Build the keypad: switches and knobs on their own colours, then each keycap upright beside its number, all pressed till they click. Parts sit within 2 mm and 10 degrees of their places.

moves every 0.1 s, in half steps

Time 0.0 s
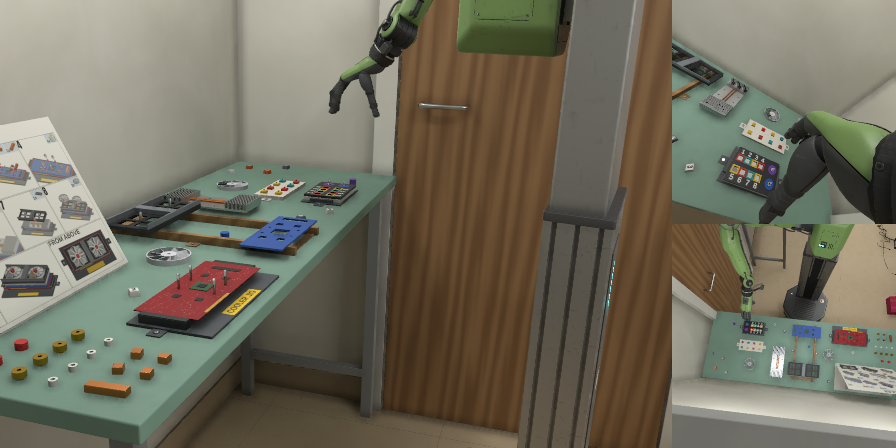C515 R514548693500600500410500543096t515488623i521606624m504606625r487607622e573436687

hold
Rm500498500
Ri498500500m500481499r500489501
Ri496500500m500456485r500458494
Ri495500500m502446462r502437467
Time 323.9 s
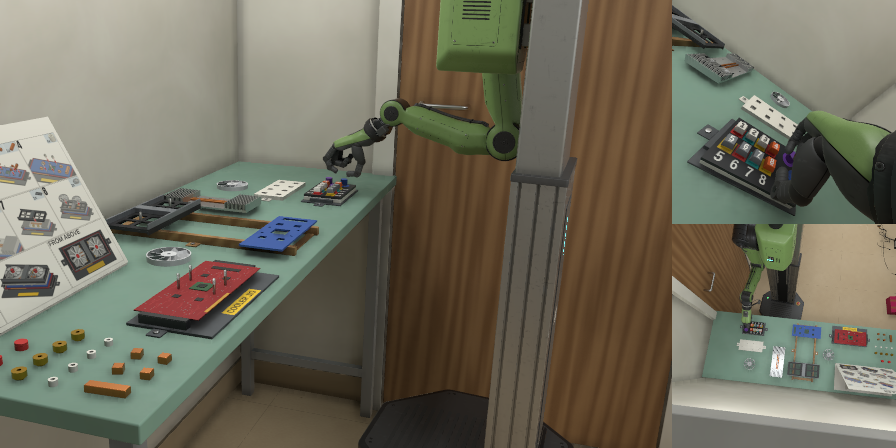C515 R508592706485599507407484534012t517527606i517566608m506543574r490540566e605560670

R500500500
hold
R500496502t499496500i499504500
R502470512504500499500t498487501i498512500
R503440526506500497500t498487503i498513503
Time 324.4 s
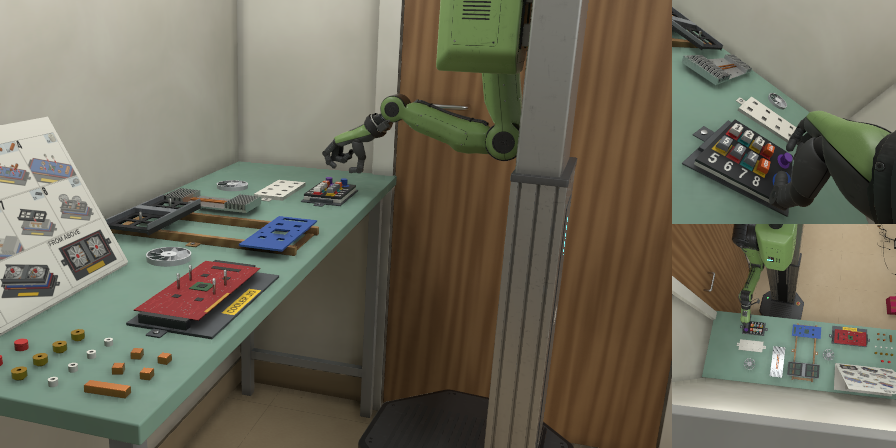C515 R508588708486599509407484534025t516519607i516575608m506544574r490540566e605560672

R507424541511500494500
R512424553515500493500
R513438549515500493500
R513456536511500494500
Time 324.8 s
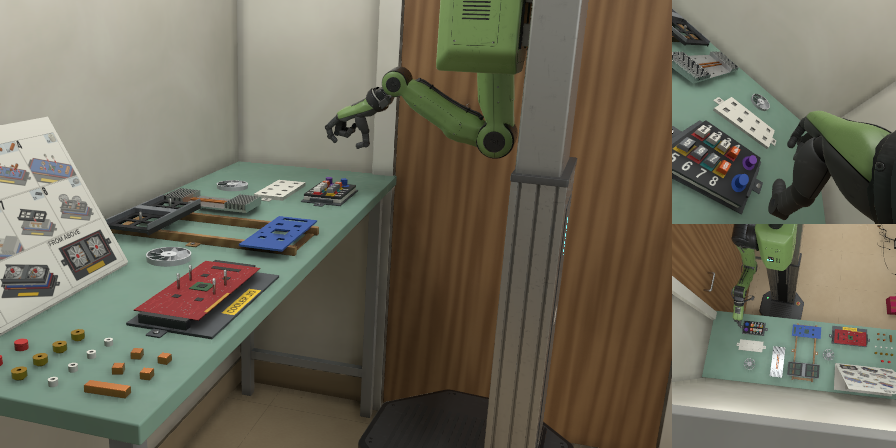C515 R511573718490598518406485532033t515514609i515580611m506544574r490540566e603560685

R507478519
R501492506502500498500
hold
hold
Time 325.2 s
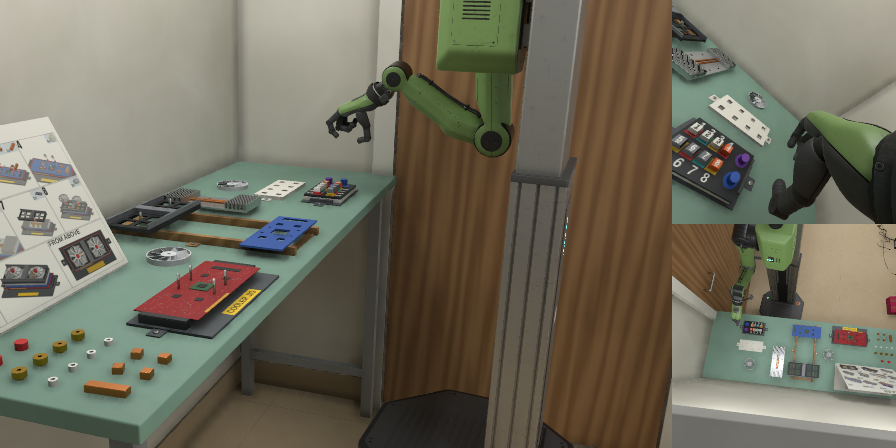C515 R511571719492598520406486532033t515514609i515580611m506544574r490540566e602560689

hold
hold
hold
hold
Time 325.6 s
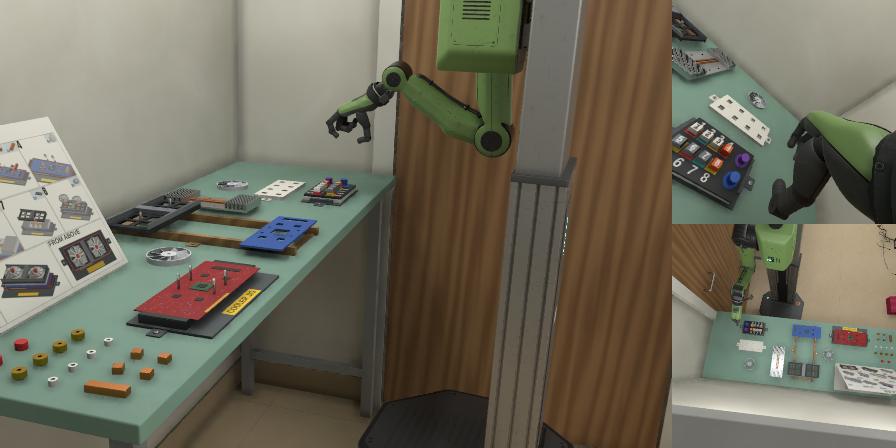C515 R511571719492598520406486532033t515514609i515580611m506544574r490540566e602560689

hold
hold
hold
hold
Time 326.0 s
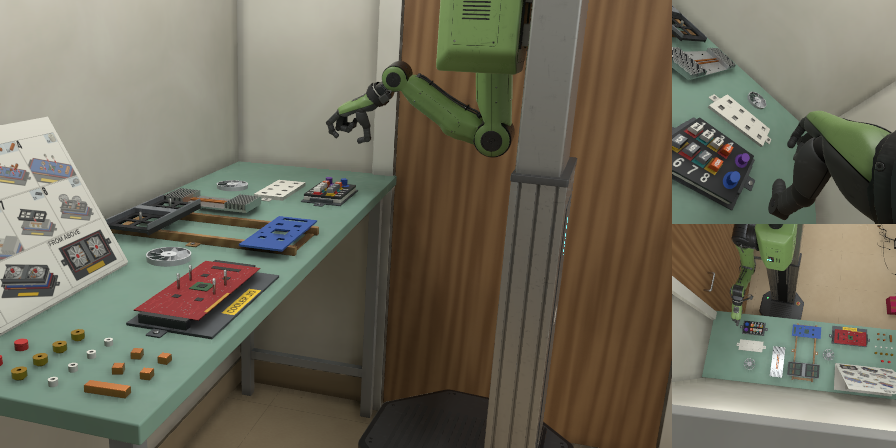C515 R511571719492598520406486532033t515514609i515580611m506544574r490540566e602560689

done
